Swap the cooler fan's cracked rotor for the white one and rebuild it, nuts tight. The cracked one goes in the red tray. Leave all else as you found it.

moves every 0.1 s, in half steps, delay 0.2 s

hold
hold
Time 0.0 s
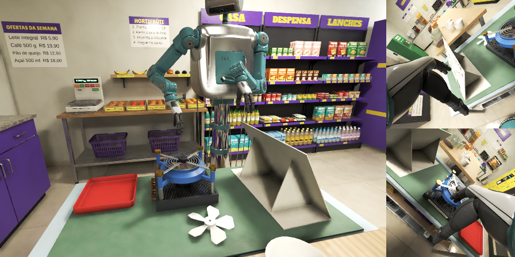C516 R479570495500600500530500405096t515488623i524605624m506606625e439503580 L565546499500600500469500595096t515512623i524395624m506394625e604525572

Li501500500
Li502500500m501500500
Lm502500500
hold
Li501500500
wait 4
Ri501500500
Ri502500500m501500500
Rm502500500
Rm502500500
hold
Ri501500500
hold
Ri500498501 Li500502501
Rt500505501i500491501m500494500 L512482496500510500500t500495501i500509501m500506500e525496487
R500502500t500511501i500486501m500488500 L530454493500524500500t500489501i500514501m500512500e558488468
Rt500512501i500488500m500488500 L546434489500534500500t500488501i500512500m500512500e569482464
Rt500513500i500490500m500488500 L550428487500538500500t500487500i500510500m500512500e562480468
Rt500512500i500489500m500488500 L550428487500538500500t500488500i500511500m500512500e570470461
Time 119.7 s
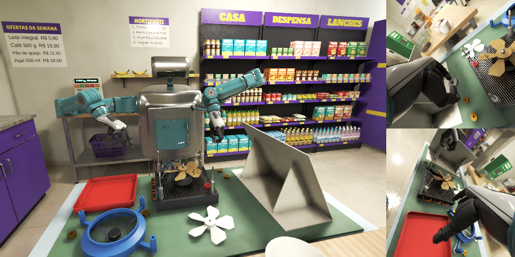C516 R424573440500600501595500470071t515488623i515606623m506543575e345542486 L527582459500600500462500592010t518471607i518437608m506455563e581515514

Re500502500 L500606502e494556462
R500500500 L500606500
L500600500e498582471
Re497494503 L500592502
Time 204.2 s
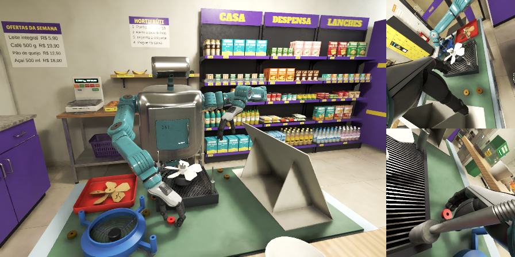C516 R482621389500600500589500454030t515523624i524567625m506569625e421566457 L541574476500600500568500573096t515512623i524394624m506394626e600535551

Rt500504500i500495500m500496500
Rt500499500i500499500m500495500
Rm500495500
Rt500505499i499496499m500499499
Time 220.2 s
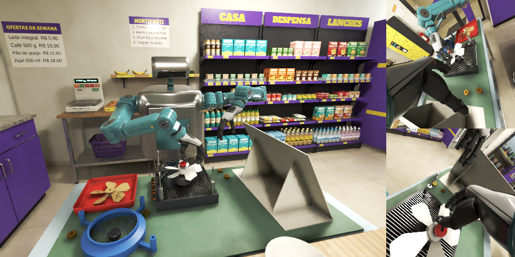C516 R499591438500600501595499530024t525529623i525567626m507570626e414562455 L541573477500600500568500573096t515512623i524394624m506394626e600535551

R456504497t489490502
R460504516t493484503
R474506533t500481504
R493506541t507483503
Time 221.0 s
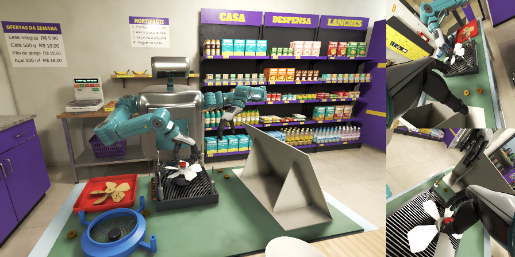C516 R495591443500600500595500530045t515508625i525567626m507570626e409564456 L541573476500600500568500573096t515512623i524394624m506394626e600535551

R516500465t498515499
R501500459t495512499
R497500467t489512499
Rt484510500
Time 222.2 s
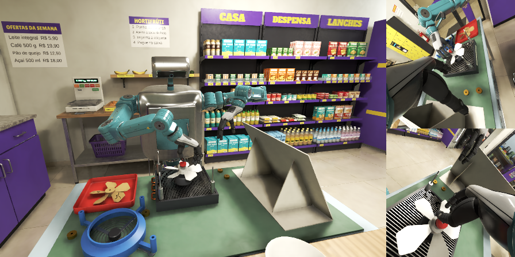C516 R494592439500600501596499529016t531537620i525567626m507570626e410562455 L541573477500600500568500573096t515512623i524394624m506394626e600535551

R472500480t469485500
R479500475t469479501
R483498474t469473502
Rt469468502
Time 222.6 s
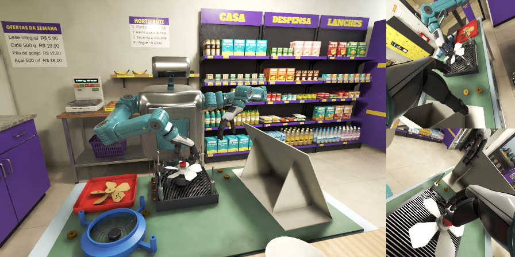C516 R491592441501600502595499531008t521546617i525567626m507570626e406564456 L542573477500600500568501573096t515512623i524394624m506394626e600535551

Rt469464501
Rt468460501
Rt468458500
Rt468459499
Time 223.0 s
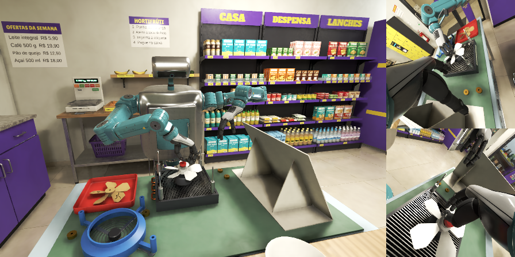C516 R491592442501600502595499531011t519542619i525567626m507570626e406564456 L542573477500600499568501573096t515512623i524394624m506394626e600535551

Rt485488496i500501500
Rt516513504i500503500m500499500
Rt523519505
Rt518516503i499501500
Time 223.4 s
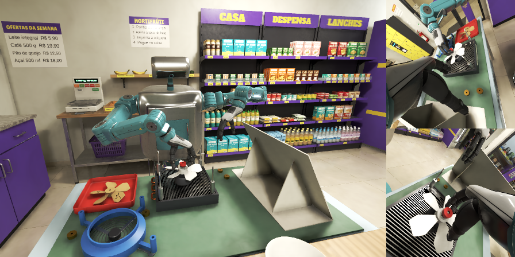C516 R489592437500600500595500530046t495508621i525568626m507570626e405563455 L541574476500600500568500573096t515512623i524394624m506394626e600535550

Rt510508501
Rt505504500
hold
hold
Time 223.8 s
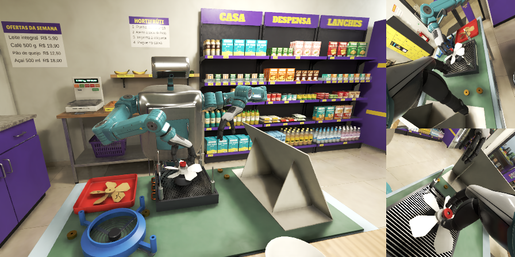C516 R489592437500600500595500530030t514523625i524569626m507569626e405563455 L541573476500600500568500573096t515512623i524394624m506394626e600535551

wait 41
R498502498t500503500i500495500m500495500
R498504498t500504500i500493500m500494500
R498504500t500504500i500493499m500494499
Rt500499500i500497499m500499499
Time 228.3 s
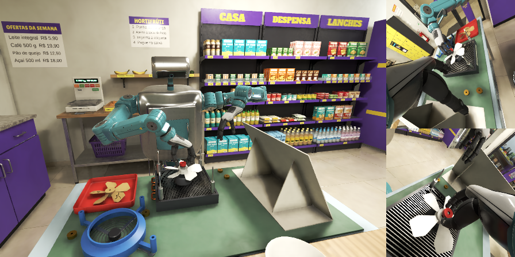C516 R489592437500600500595500530024t515526624i524566626m507566626e405563455 L541573476500600500568500573096t515512623i524394624m506394626e600535551

R498502500500500502500t501513496i499492497m499493497
Rt503526491i498487496m499487495
Rt504535485i497482493m499483492
R498500498500504500500t504533486
R500500498500528500500i496482493m499483492
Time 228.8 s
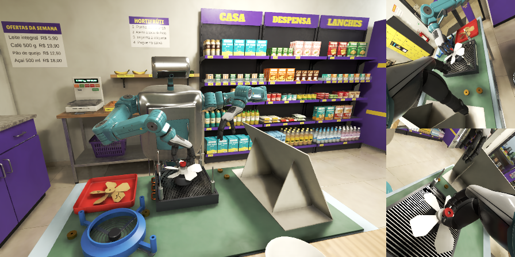C516 R489592437500600500595500530019t515529624i525563625m506564625e405563455 L541574476500600500568500573096t515512623i524394624m506394626e600535551

R500500500498552500500
R498500500498564500500
R498500500500566500500
R498500498500566500500
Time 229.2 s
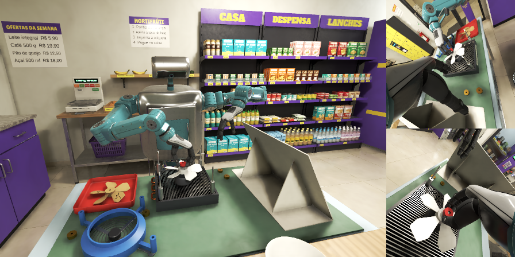C516 R489592437500600499600501505019t515530624i524563625m507564625e400564456 L541573476500600500568500573096t515512623i524394624m506394626e600535551

R500500498500562498500
R500500498500540498500
hold
hold
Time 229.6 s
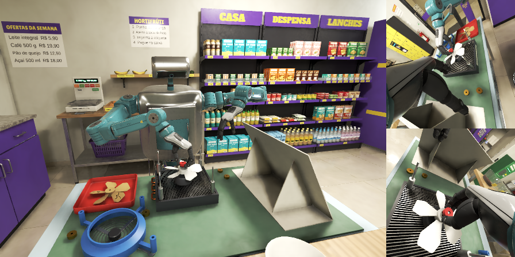C516 R489592437500600500592500461019t516529624i524563625m507563625e398564456 L541573476500600500568500573096t515512623i524394624m506394626e600535551

hold
R500502500t501521493i498489496m499490496
Rt500504499i500498499m500498499
Rt500499500i500501500m500501500
R502500500500496502500t500499500i500501500m500501500
R518498510500486502500t500499500i500502500m500502500
R537496516500474500500t500498500i500502500m500502500
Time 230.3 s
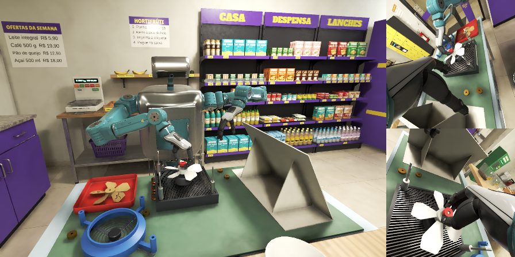C516 R489592437500600500591500458022t517527624i524565625m506564625e398564456 L541573476500600500568500573096t515512623i524394624m506394626e600535551

R545496512500468498500t500499499i500503500m500503500
R541498501500466498500t500502499
R532498486498466500500
R520498476498466500500t497506499
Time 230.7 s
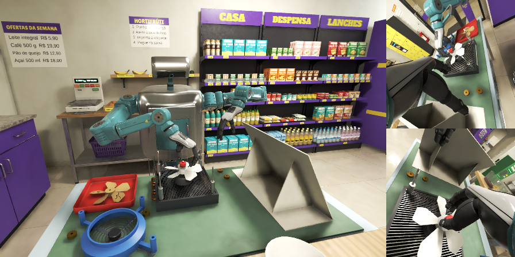C516 R496592439500600500597501476033t518519625i524568625m506567625e405564456 L541573476500600500568500573096t515512623i524394624m506394626e600535551

R502498470500468500500t494505499
R486502468500468500500t491502499
R469504481500466500500t492496500
R462504496500466500500t495492501
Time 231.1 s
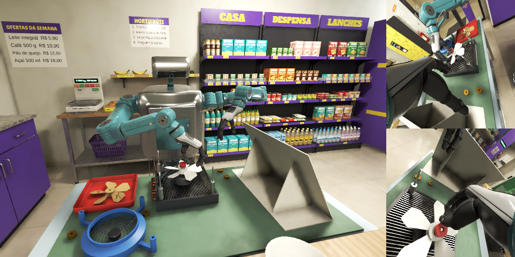C516 R499591435499600500600501500022t519531622i524568625m506568625e410562455 L542573476500600500568500573096t515512623i524394624m506394626e600535551

R462504514500466500500t498490502e480500500
R468502526500468500500t502490502
R475500519500480500500t504493502
R484500507t505497501
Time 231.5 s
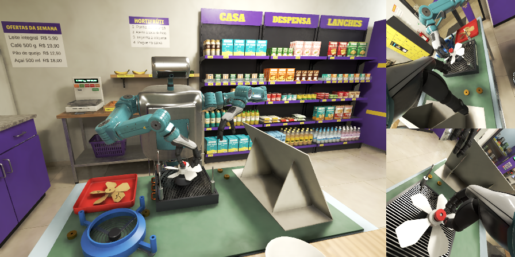C516 R492592435500600499597500524028t510524623i524568625m506568625e407562455 L541574476500600500568500573096t515512623i524394624m506394626e600535551

R490500498t503501501
Rt502503500i500501500m500501500
Rt500504500
hold
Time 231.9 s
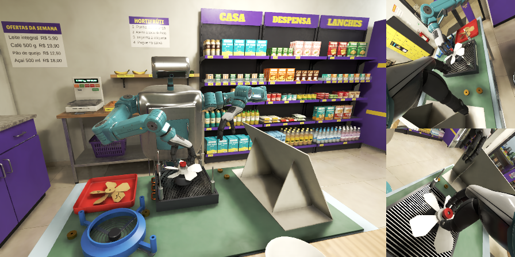C516 R489592437500600499595500530032t515521624i524568625m506568625e405563455 L541574476500600500568500573096t515512623i524394624m506394626e600535551

hold
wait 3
R502500500t500504500i500495500m500496500
R502502502502500498500
Rt500504500i500495500m500496500
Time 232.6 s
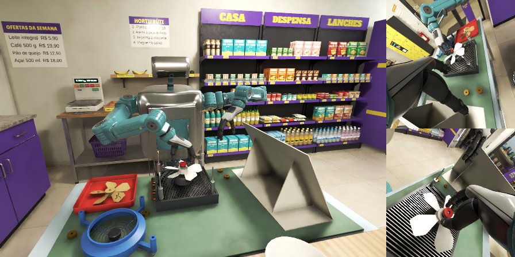C516 R489592437500600499595500530029t515524624i524569625m506569625e405563455 L541573476500600500568500573096t515512623i524394624m506394626e600535551

Rt500499500i500495500m500496500
Rt501500500i500499500m501500500
Rt501514497i499494498m500495498
Rt503527491i498489496m499489495
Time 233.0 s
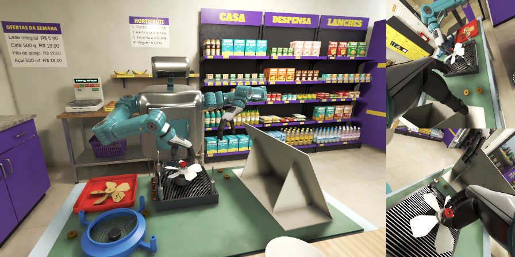C516 R489592437500600501595499530023t515526624i524564626m506565625e405563455 L541574476500600500568500573096t515512623i524394624m506394626e600535551

R500500500500504500500t504535486i497484494m499484493
R502500500500526500500t504533486
R502500500500552500500t505533486i497482494m499483493
R500500500500564500500i497483494
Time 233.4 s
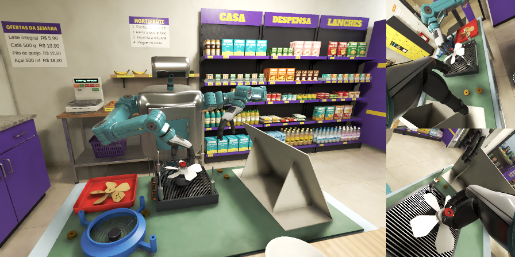C516 R489592437500600501598500522018t514530624i524563625m506564625e404563456 L541574476500600500568500573096t515512623i524394624m506394626e600535551

R500500498500566500500t507534485
R501500496500566500500
R501500496500562500500
R501500496500542500500t513534485m500482492
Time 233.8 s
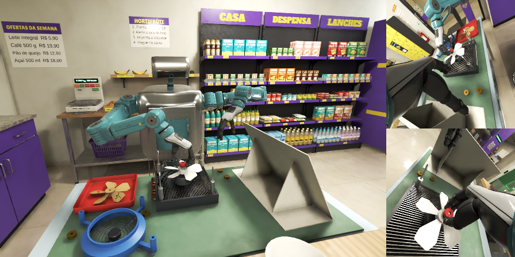C516 R489592438500600501597500476018t509530624i525561625m505564625e398564456 L541573476500600500568500573096t515512623i524394624m506394626e600535551

hold
hold
hold
R500500500500546502500t515534485
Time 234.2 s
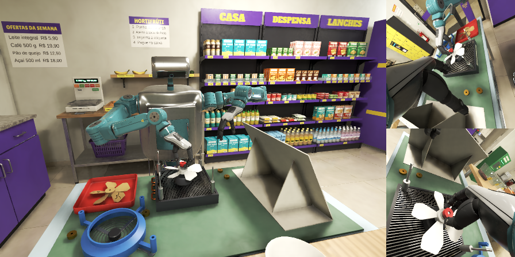C516 R489592437500600501591500458017t508530623i525561625m505563625e398564456 L541573476500600500568500573096t515512623i524394624m506394626e600535551

R500500500500588502500
R500500500498570500500
R500500500498530498500e513494497
Rt516534484i496484493m500482491
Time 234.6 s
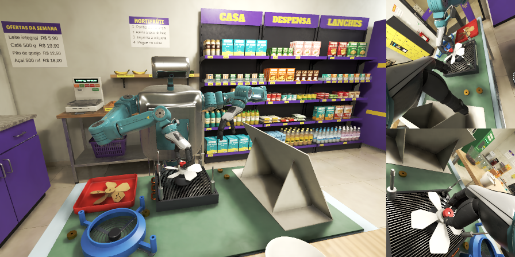C516 R489592437500600500567500426017t509530623i525561625m506564625e402564456 L541574476500600500568500573096t515512623i524394624m506394626e600535551

hold
hold
Rt518534484m498481491
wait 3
Rt519534484i496483493
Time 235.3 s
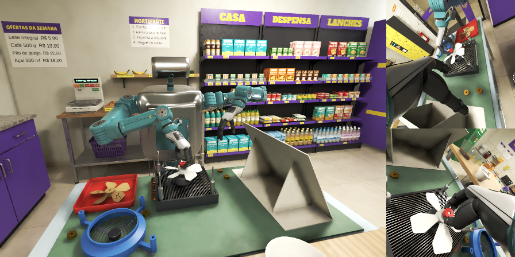C516 R489592437501600500566499425017t510530623i525561625m506564625e402563456 L541573476500600500568500573096t515512623i524394624m506394626e600535551

hold
hold
Rt519535484
hold
hold
hold
Rt519535483i495482493
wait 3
Rt489515493i497488495m500485493
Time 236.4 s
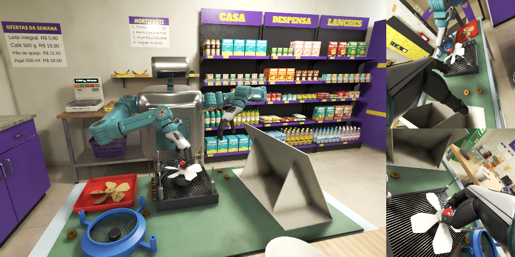C516 R490592437501600500566499425000t531546618i524557624m506562625e402563455 L542574476500600500568500573096t515512623i524394624m506394626e600535551

Rt488507498i498487494m500485493
Rt489507498
R491498504i498486494
hold
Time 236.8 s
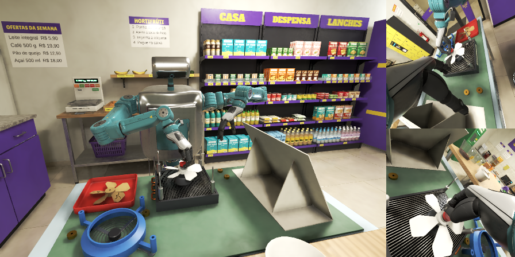C516 R491592437501600500565499424000t531555615i523557624m507560624e403563455 L542574476500600500568500573096t515512623i524394624m506394626e600535551

Rt492506497i498487495m498485493
R491500504502500502500t490492505i500499500m499497498
Rt489462512i502523504m500521503
Rt485442510i501536503m501532502
Rt486441506i500536499m499535500
Rt487455496m499521498
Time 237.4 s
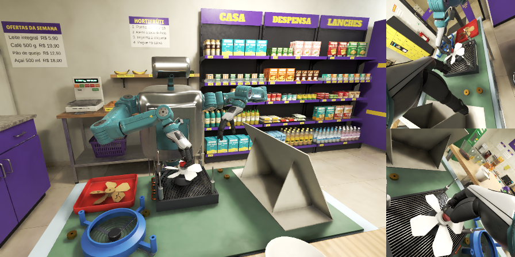C516 R490592437500600500565500424033t526530625i525579628m508579627e403563455 L542573477500600500568500573096t515512623i524394624m506394626e600535551

R500496502t496486497
R502468502500502500500t499499500
R500440500500504500500t501504501
R495428493500506500500
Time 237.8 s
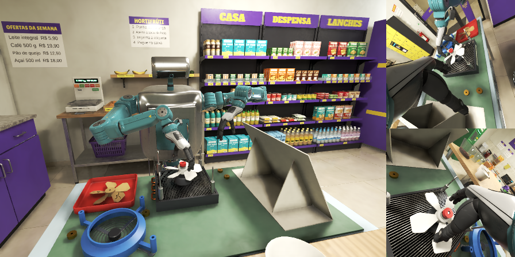C516 R489590437500600501564500423093t514491624i524599625m507599625e402562455 L541574476500600500568500573096t515512623i524394624m506394626e600535551

R489434485500508500500
R473456465500510500500
R456480448500510502500
R443496431502512502500
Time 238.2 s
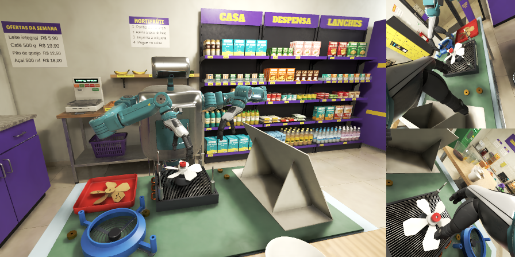C516 R486577434500600500560500420090t515494624i524599625m507600625e403555454 L541573476500600500568500573096t515512623i524394624m506394626e600535551

R437500421502512500500
R432500418500512500500
R432500418500512500500e459492508
R432500418500514500500
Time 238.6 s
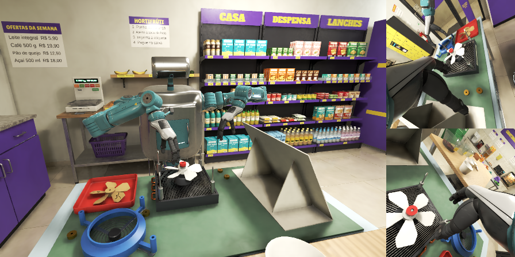C516 R473576417500600502553501415090t515494624i524599625m507600625e395554455 L541574476500600500568500573096t515512623i524394624m506394626e600535551

R432500418500514500500
R432502418500512502500
R432500418500512502500
R434500418498512500500
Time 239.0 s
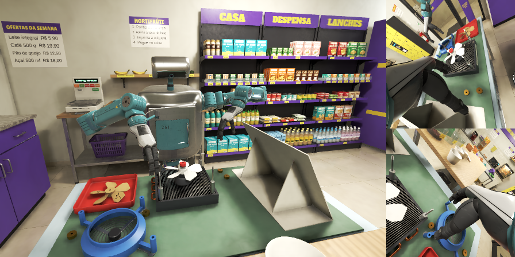C516 R459576400500600503545502411090t515494624i524599625m507600625e390553456 L541574476500600500568500573096t515512623i524394624m506394626e600535551

R433506420498514500500
R438522425500514502500
R447540433500514502500
R463566453500514500500
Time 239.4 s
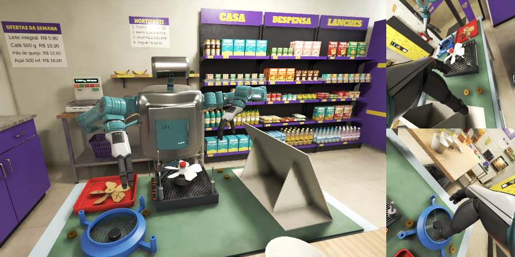C516 R445578383500600503536503407090t515494624i524599625m507600625e390551456 L541573476500600500568500573096t515512623i524394624m506394626e600535551

R479588473498514500500
R492596488498514502500e497538505
R498590498500512502500
R500572502500508500500
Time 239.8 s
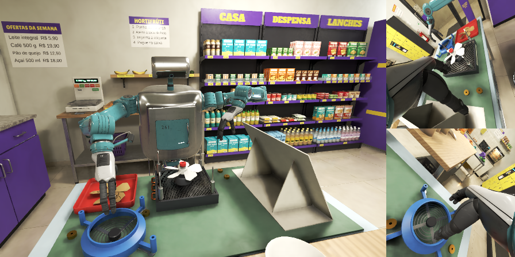C516 R439595375500600503526503403090t515494624i524599625m507600625e391558456 L541574476500600500568500573096t515512623i524394624m506394626e600535551

R500550502500504500500
R500526500
R500510500500502500500
hold
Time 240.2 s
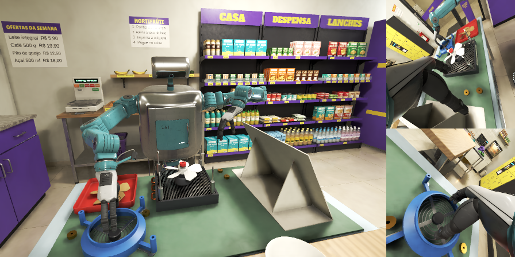C516 R439606376499600503522503403090t515494624i524599625m507600625e392563457 L541573476500600500568500573096t515512623i524394624m506394626e600535551

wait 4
R500502500
R502514498498500500500
R503528497
R503534497
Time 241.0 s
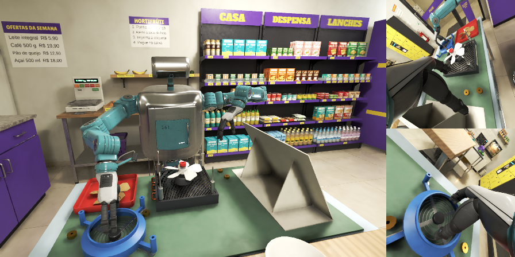C516 R439607376500600503521503402090t515494624i524599625m507600625e392563457 L541573476500600500568500573096t515512623i524394624m506394626e600535551

R502528498
R500516500
hold
hold
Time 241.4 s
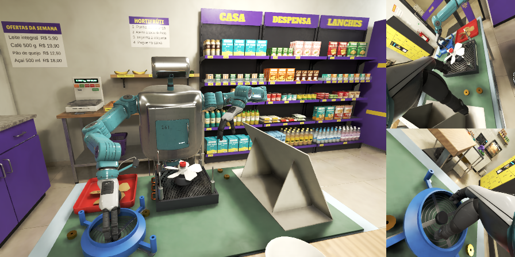C516 R440613375500600503521503402090t515494624i524599625m507600625e393566458 L541574476500600500568500573096t515512623i524394624m506394626e600535551

hold
Rt499493498i497501500m498509500
Rt498483494i499517494m498517497
Rt497481493m498516497
Rt498482491i501514494m499515496
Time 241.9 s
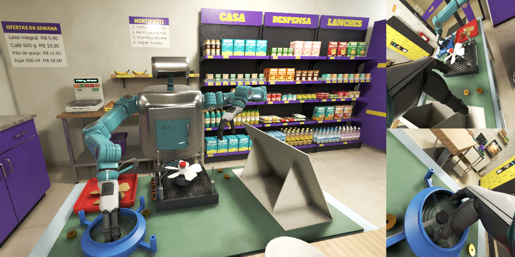C516 R440613375500600502521502402096t515490623i522601625m505605625e393566458 L541573476500600500568500573096t515512623i524394624m506394626e600535551

Rt498482491i500508496m498520493
Rt499480489i501509496m497520493
Rt500478488i501509496m497520492
Rt502476488i502510495m497520492
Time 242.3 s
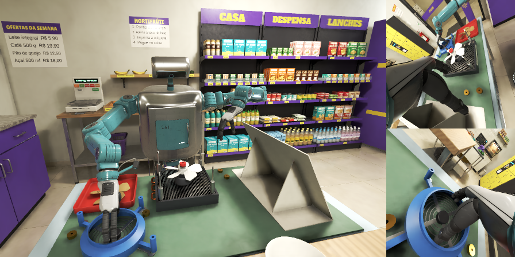C516 R439613375500600502521502402096t511488623i522613620m504611625e393566458 L541573476500600500568500573096t515512623i524394624m506394626e600535551

Rt505475487i503516490
Rt507476488i504517489
hold
Rt504477490i501508495m501513495
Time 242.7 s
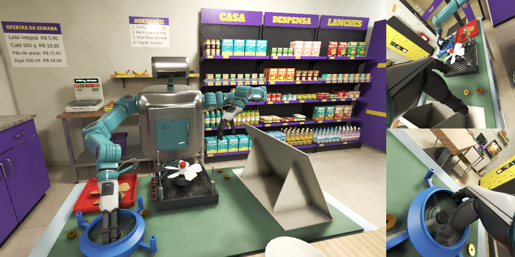C516 R439613375500600503521503402096t512491624i522615620m504614624e393566458 L541573476500600500568500573096t515512623i524394624m506394626e600535551

Rt503477490i501509494m501516493
Rt503478490i501508495m501519491
R500482498
R500458498t500477490i499508496m499519491
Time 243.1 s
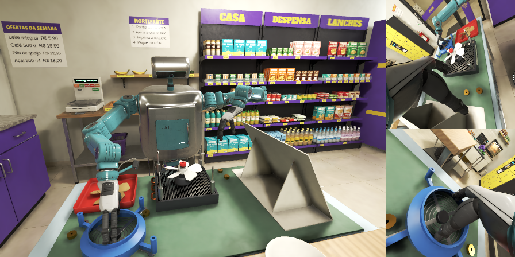C516 R439613375500600503521503402096t514492624i523616620m505616624e393566457 L541573476500600500568500573096t515512623i524394624m506394626e600535551

R500426500498502500500t496475489i498508495m498519491
R500404500498504500500
R500394500500504500500
R502392502500506500500e504442491
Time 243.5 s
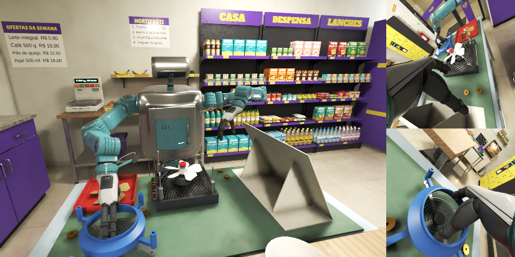C516 R440602375500600502521502402096t511493624i522618618m504618624e392560456 L541573476500600500568500573096t515512623i524394624m506394626e600535551

R510394512500506500500
R519400525500506500500
R537424545500506500500
R552448562500506500500
